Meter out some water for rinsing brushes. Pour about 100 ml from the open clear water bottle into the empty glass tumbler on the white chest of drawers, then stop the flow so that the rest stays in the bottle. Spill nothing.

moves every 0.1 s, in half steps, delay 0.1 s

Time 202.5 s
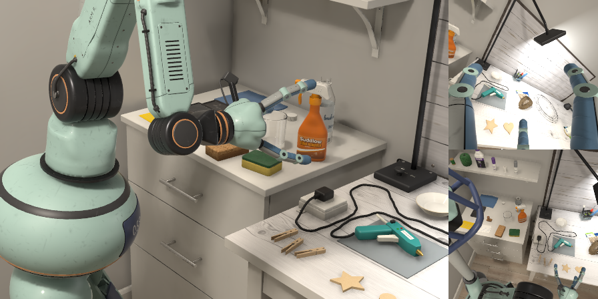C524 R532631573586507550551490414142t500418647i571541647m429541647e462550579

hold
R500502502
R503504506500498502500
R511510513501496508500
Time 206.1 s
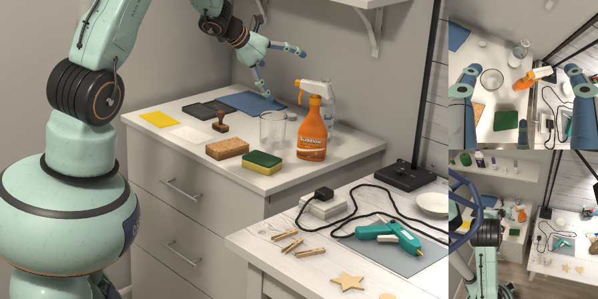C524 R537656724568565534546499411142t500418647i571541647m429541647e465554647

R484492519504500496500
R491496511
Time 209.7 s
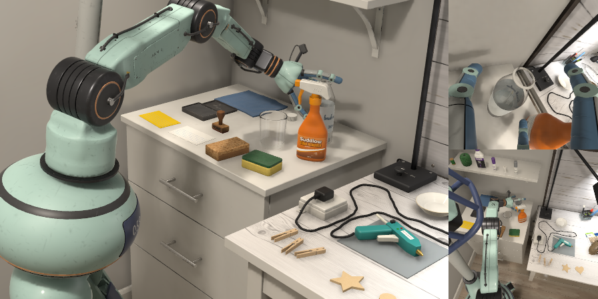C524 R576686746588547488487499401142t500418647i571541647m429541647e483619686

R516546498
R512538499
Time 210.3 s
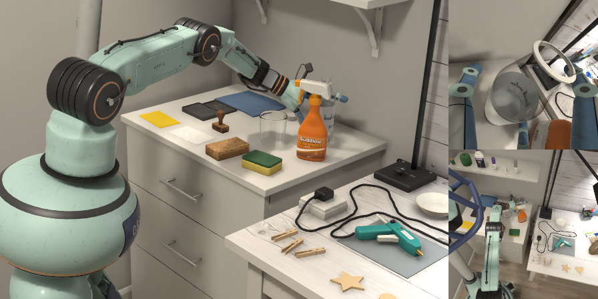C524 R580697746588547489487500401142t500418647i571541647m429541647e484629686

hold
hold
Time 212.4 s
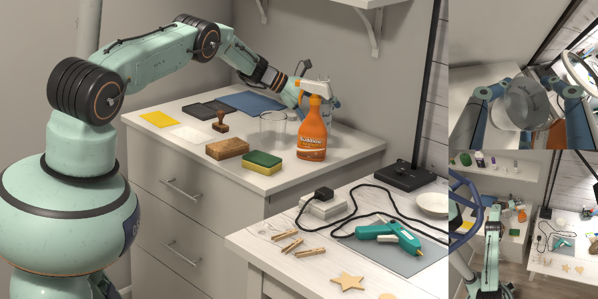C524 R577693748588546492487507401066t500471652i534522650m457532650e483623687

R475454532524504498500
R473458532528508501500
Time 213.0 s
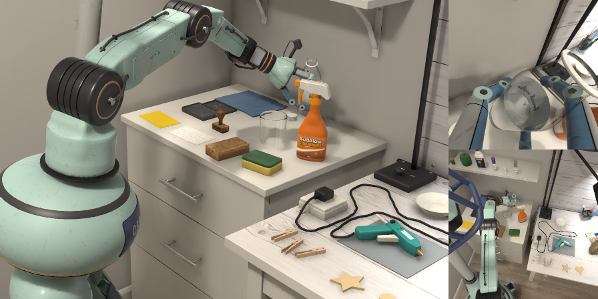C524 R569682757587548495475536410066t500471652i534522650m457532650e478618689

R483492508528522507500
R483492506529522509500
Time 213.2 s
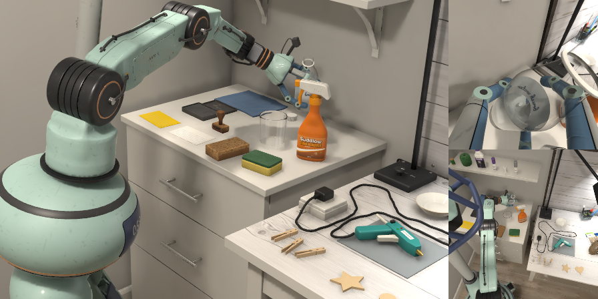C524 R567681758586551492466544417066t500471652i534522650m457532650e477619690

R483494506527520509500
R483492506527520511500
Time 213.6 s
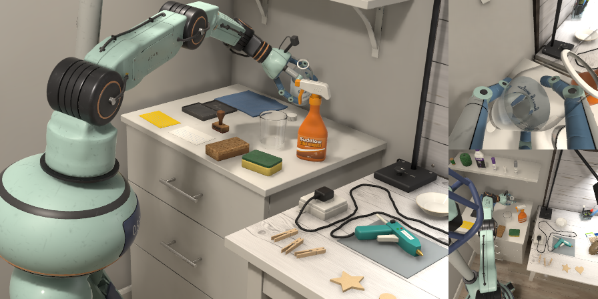C524 R563680760580559491451557434066t500471652i534522650m457532650e476618690

R485492507529518513500
R483494506529516515500
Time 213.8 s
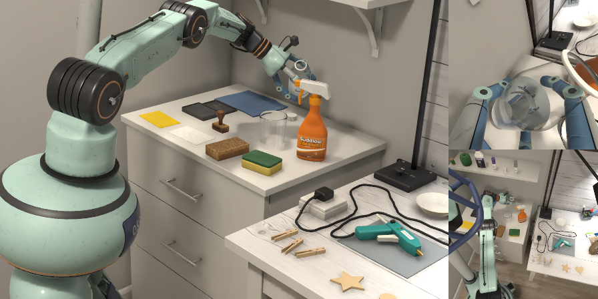C524 R562679761577564492444561444066t500471652i534522650m457532650e476617690

R483494506529516517500
R483494506531516517500
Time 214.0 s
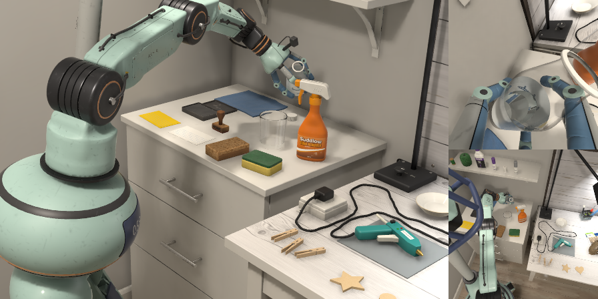C524 R560679761572569495437563454066t500471652i534522650m457533650e476614689

R483496508529514517500
R479504510526514519500
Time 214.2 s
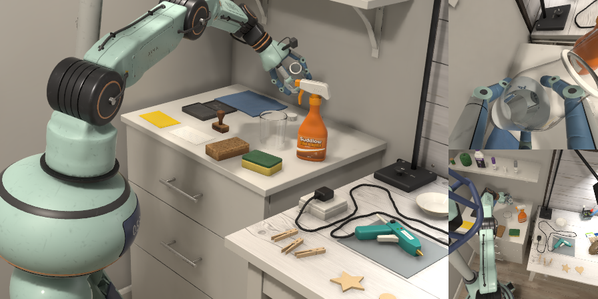C524 R558679762568573499431563465066t500471652i534522650m457533650e477611688

R474514516526514523500
R470520517524514524500
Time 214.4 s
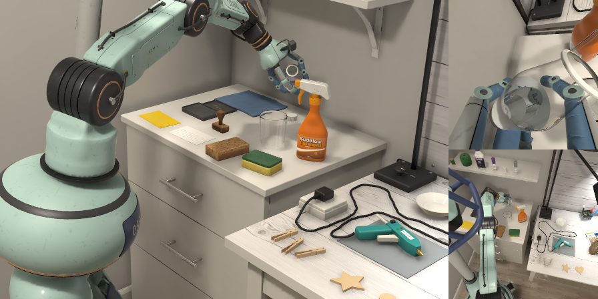C524 R555681764562579502424560475066t500471652i534522650m457533650e477610688

R470526521522512524500
R470532521518510524500
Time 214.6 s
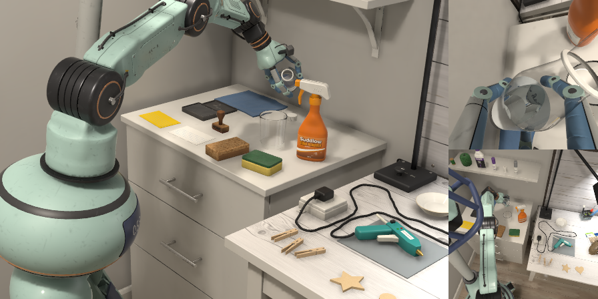C524 R551684766555583506418555483066t500471652i534522650m457533650e477611688

R472530519514508519500
R476526516510506517500
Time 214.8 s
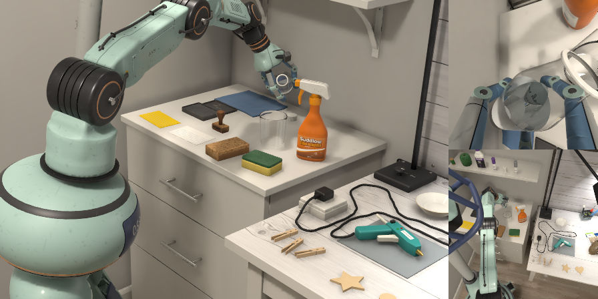C524 R548687769548587509414549489066t500471652i534522650m457533650e477613688

R485516511507504513500
R491512507505502509500
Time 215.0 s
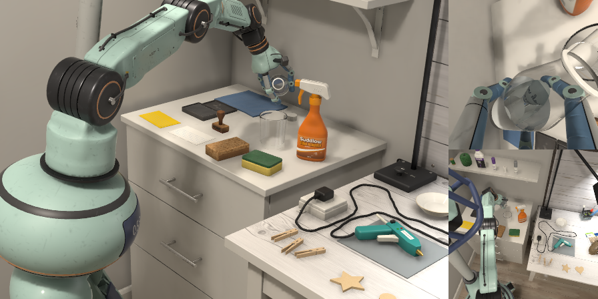C524 R546690770544589510411545492066t500471652i534522650m457533650e478615689

R496504504
hold
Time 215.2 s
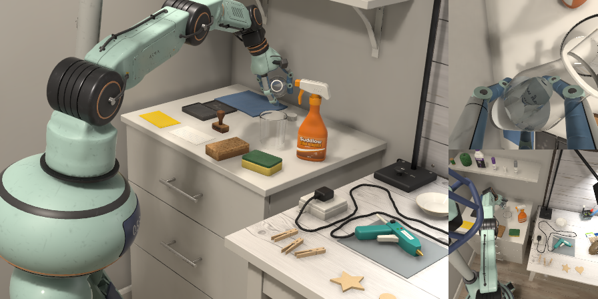C524 R545690771543590511410544492066t500471652i534522650m457533650e478616689

hold
hold
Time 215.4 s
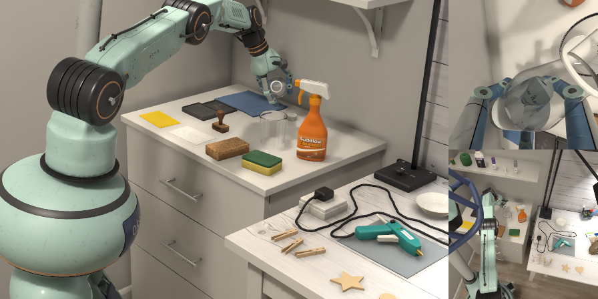C524 R545690770543590511410544492066t500471652i534522650m457533650e478615689

R500500500504502498500
R500502502506502499500
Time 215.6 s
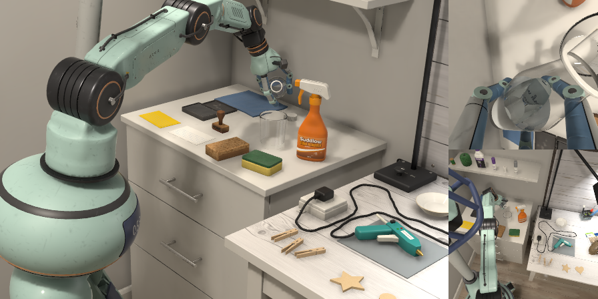C524 R545691770543589512411544493066t500471652i535522650m457533650e478614688

R500506502510502497500
R502514500516504496500
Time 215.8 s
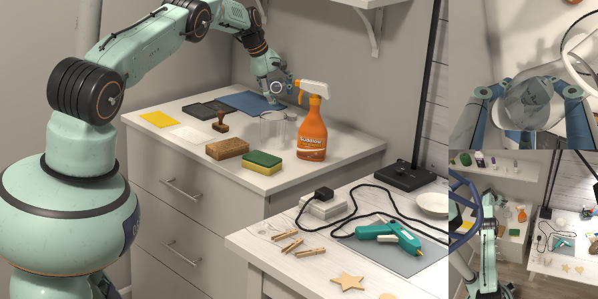C524 R545691771544588514411545495066t500471652i535522650m457533650e478612688

R500518500520502496500
R498518500522500496500
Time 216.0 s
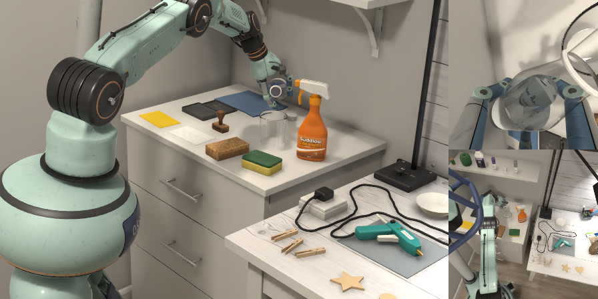C524 R546694771546586520412547500066t500471652i535522650m457533650e479608686

R498512500522500496500
R498506498518500498500
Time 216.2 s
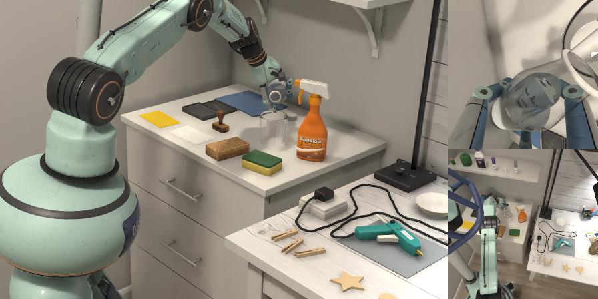C524 R546695771548584528413548504066t500471652i535522650m457533650e479605685

R498500498512500499500
R500496500508500501500
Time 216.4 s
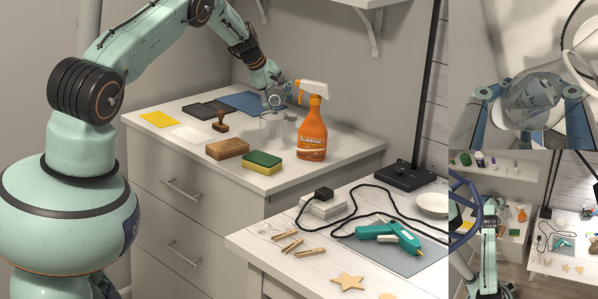C524 R545695771548582531413549506066t500471652i535522650m457533650e479602684

R500496500506500501500
R500494500506500499500
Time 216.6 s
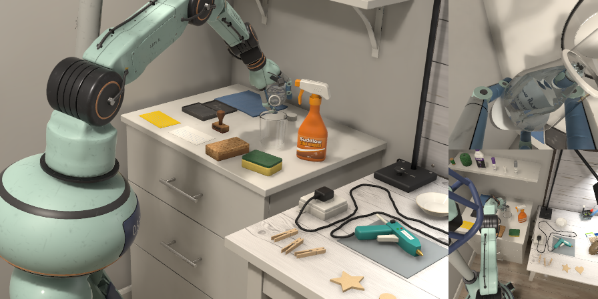C524 R545695771548581533413548507066t500471652i535522650m457533650e480602683

R500492500506500499500
R500494498504500500500
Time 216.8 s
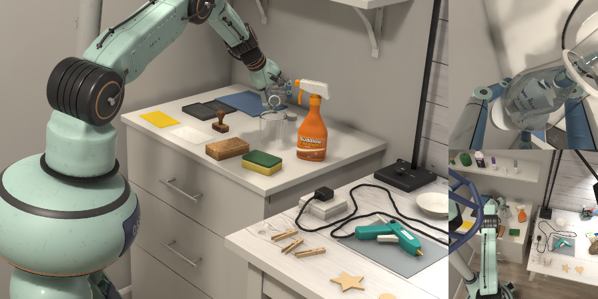C524 R546694771548580535413549509067t500471652i535522650m457533650e480600683

R500496500504500500500
R498494500506500499500
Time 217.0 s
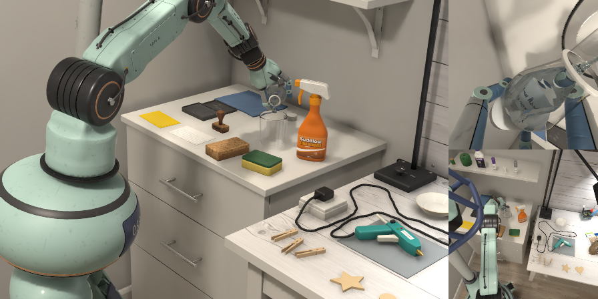C524 R546694771548580536413548509066t500471652i535522650m457533650e480600682

R498494500506500499500
R500494500504500498500
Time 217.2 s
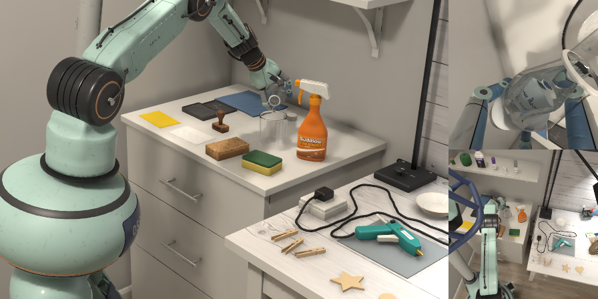C524 R545693771549579538413549510067t500471652i535522650m457533650e480599682

R500494498504500498500
R498494500506500501500
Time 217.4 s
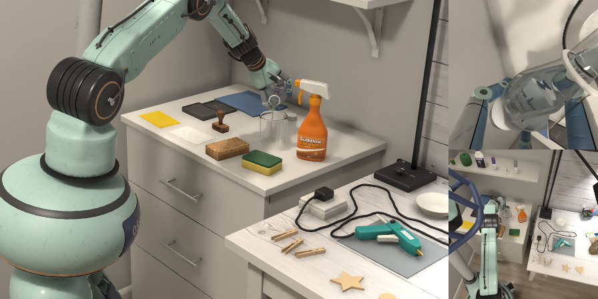C524 R546693771549578539414549511067t500471652i535522650m457533650e480598681

R500494500506500501500
R500494498506500499500
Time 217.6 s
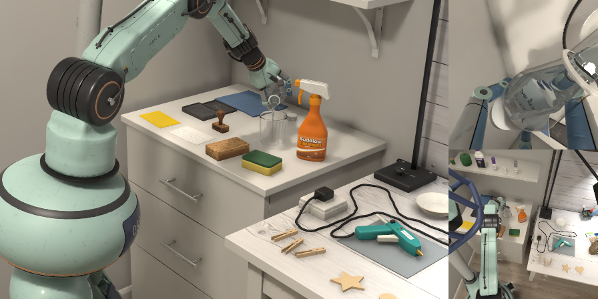C524 R546692772549577541413549512067t500471652i535522650m457533650e480597681

hold
R498494500504500500500
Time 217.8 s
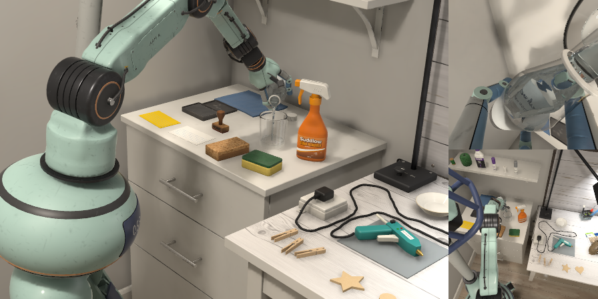C524 R546692771550576542414549513067t500471652i535522650m457533650e480596680

R498494500506500501500
hold
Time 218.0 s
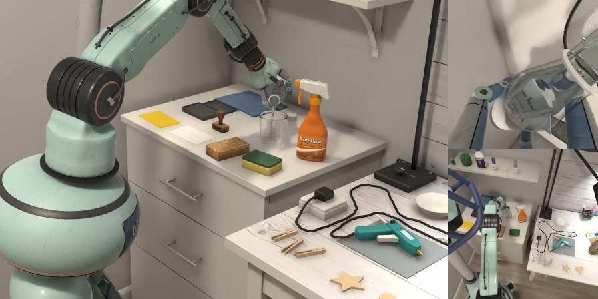C524 R545691772549575544414549514067t500471652i535522650m457533650e480596680

R500496498502500498500
hold
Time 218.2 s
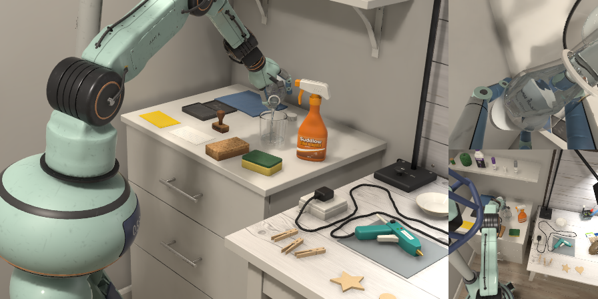C524 R545691771550574545414549515067t500471652i535522650m457533650e480595680

R500498500
hold
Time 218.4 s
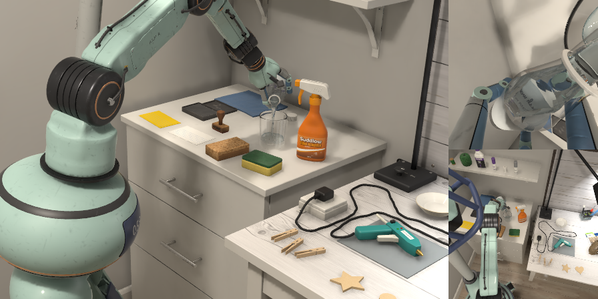C524 R546691771550574545414549515067t500471652i535522650m457532650e480595680

hold
hold
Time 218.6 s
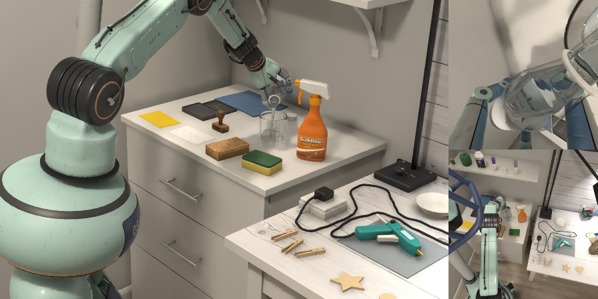C524 R546691771550574545414549515067t500471652i535522650m457532650e480595680

hold
hold
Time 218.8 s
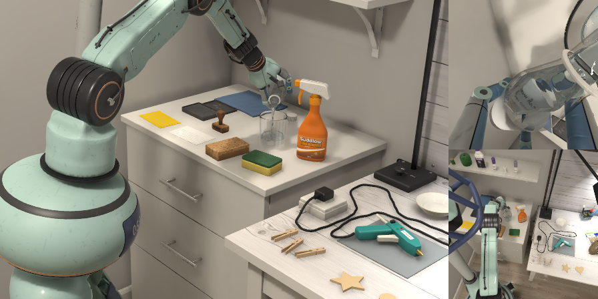C524 R546691771550574545414549515067t500471652i535522650m457532650e480595680

hold
hold
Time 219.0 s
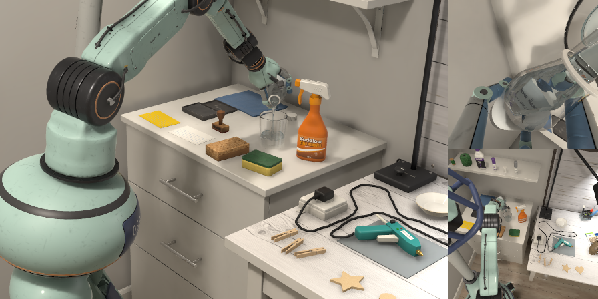C524 R546691771550574545414549515067t500471652i535522650m457532650e480595680

hold
hold
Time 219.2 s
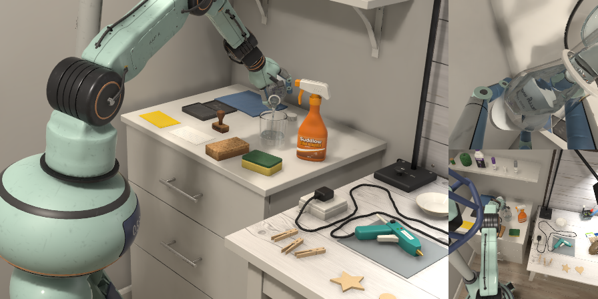C524 R546691771550574545414549515067t500471652i535522650m457532650e480595680

hold
hold
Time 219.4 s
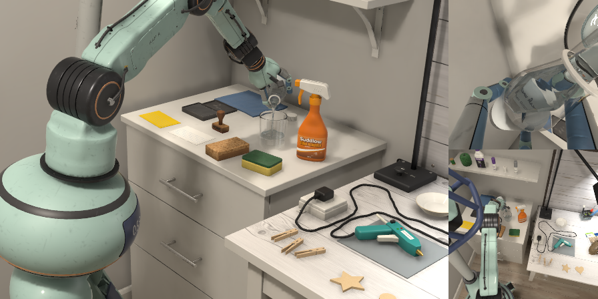C524 R546691771550574545414549515067t500471652i535522650m457532650e480595680

hold
hold
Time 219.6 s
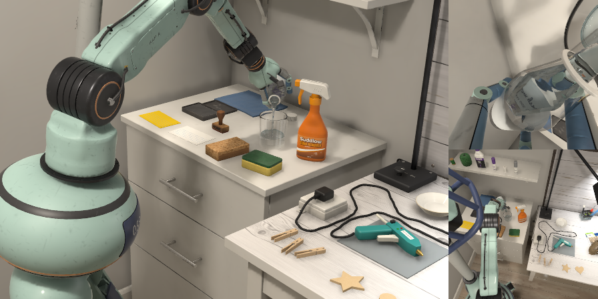C524 R546691771550574545414549515067t500471652i535522650m457532650e480595680

hold
hold
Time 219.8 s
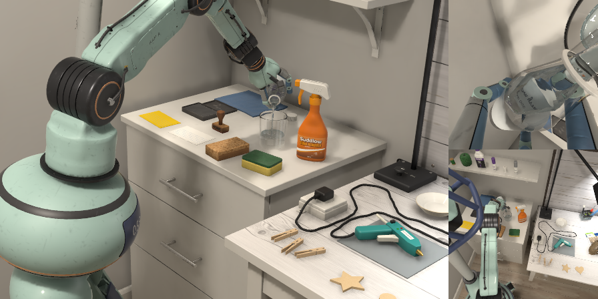C524 R546691771550574545414549515067t500471652i535522650m457532650e480595680

hold
hold
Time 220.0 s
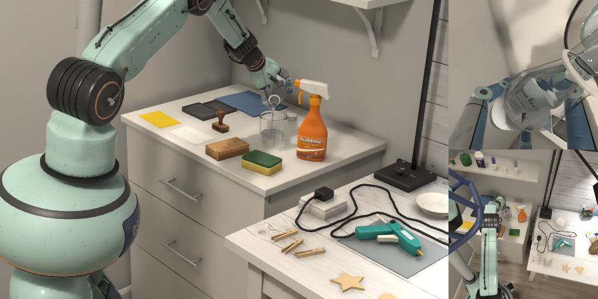C524 R546691771550574545414549515067t500471652i535522650m457532650e480595680

hold
hold
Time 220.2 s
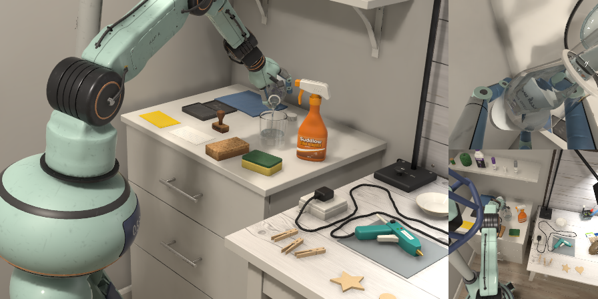C524 R546691771550574545414549515067t500471652i535522650m457532650e480595680

hold
hold
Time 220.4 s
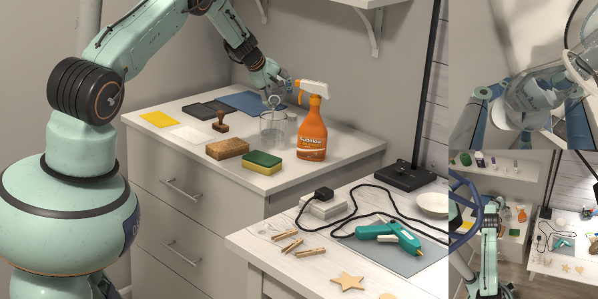C524 R546691771550574545414549515067t500471652i535522650m457532650e480595680

hold
hold
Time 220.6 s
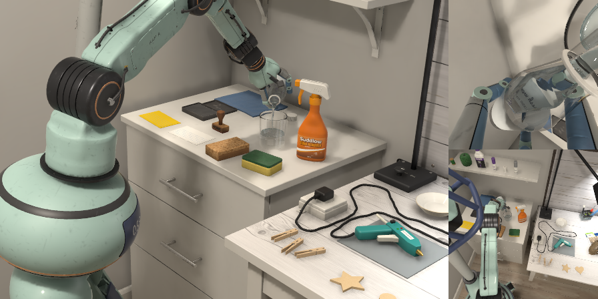C524 R546691771550574545414549515067t500471652i535522650m457532650e480595680

hold
hold
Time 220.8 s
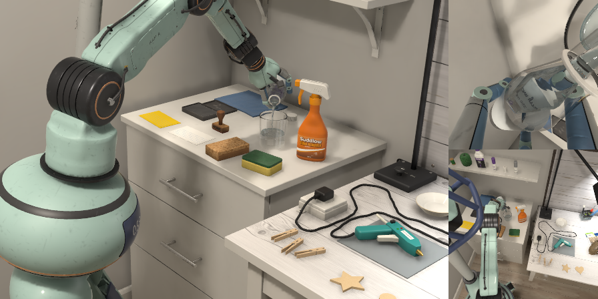C524 R546691771550574545414549515067t500471652i535522650m457532650e480595680

hold
hold
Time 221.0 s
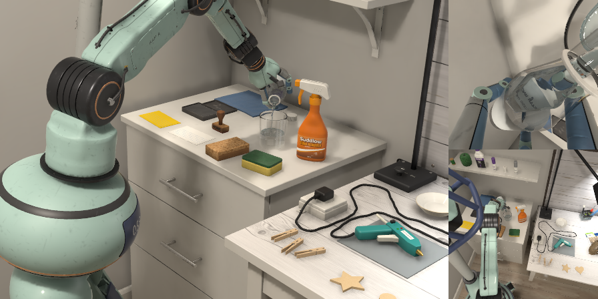C524 R546691771550574545414549515066t500471652i535522650m457532650e480595680

hold
R500504500496500502500
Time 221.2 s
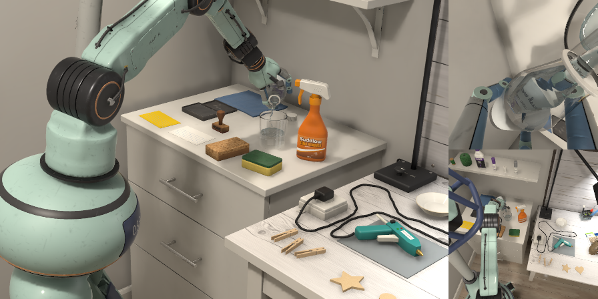C524 R546691771550574545414549515066t500471652i535522650m457532650e480595680

R502508500492500501500
R502514502484500502500
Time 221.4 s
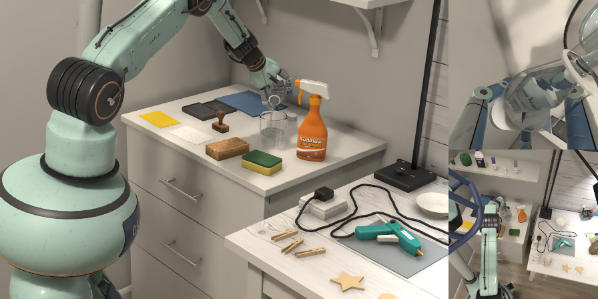C524 R546692771550576542414549513066t500471652i535522650m457532650e480596680

R500518502476500504500
R500514502469500505500
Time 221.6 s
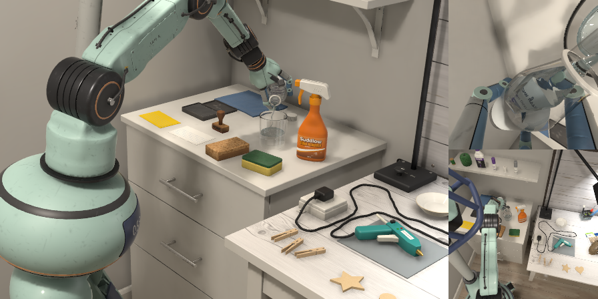C524 R546694771548580535413549509066t500471652i535522650m457532650e480600682

R500502502469500505500
R500486500471500505500
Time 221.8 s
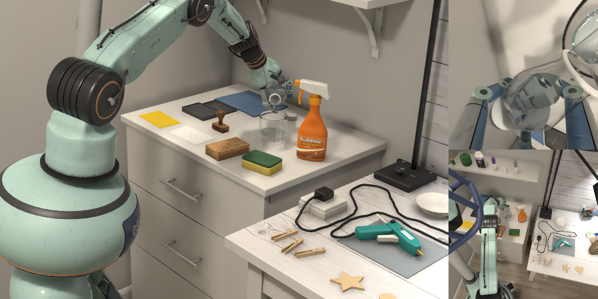C524 R546694771547584526412548503066t500471652i535522650m457533650e479605685

R500476500474500504500
R500476502480500502500
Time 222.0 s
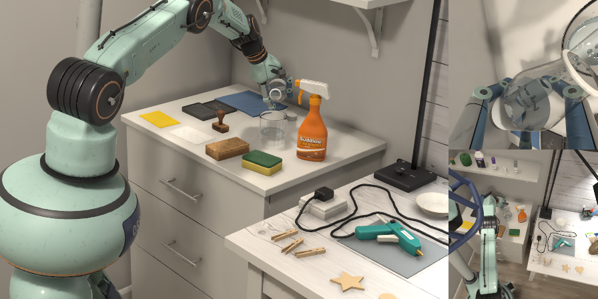C524 R546692771545587518411546498066t500471652i535522650m457533650e478610687

R500484502486502503500
hold
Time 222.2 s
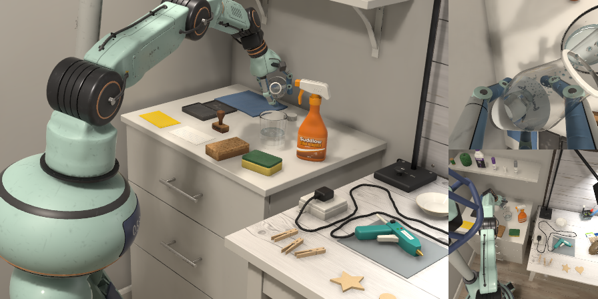C524 R545690771544589512411545496066t500471652i535522650m457533650e478615689

R500498498498500500500
hold
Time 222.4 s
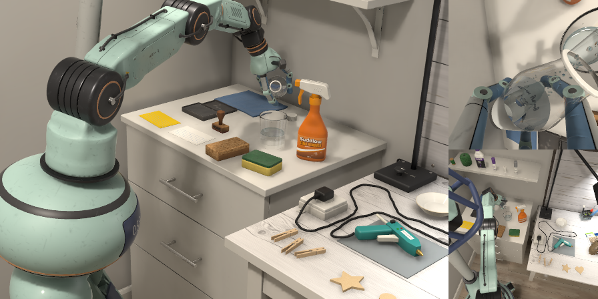C524 R545690771544589511411545496066t500471652i535522650m457533650e477615689

hold
hold
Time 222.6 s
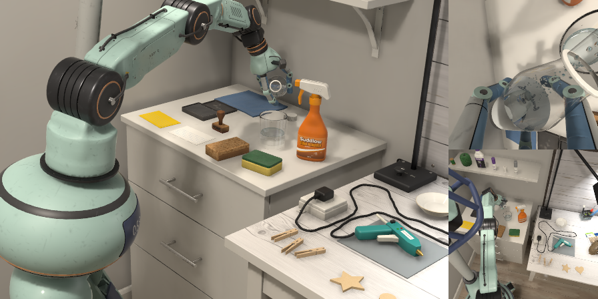C524 R545690771544589511411545495066t500471652i535522650m457533650e477615689

hold
hold
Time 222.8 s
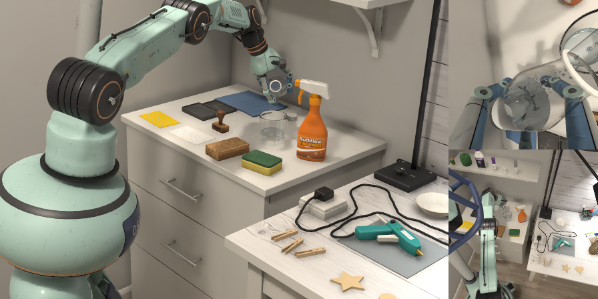C524 R545690771544589511411545495066t500471652i535522650m457533650e477615689

hold
hold
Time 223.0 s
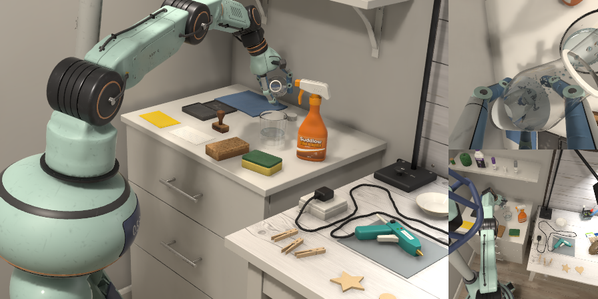C524 R545690771544589511411545495066t500471652i535522650m457533650e477615689

hold
hold
